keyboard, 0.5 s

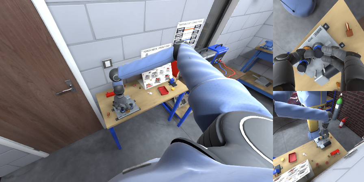R -127 742 496, 0 100 0, -94 0 34, 19, tips 0 -23 158, 15 17 160, -15 19 160. Base. Camera 815, 0 72 69, 100 0 0

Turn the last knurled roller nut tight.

> s1 e28 z6 thumb 0 -19 8 index 0 18 8 middle 0 19 7
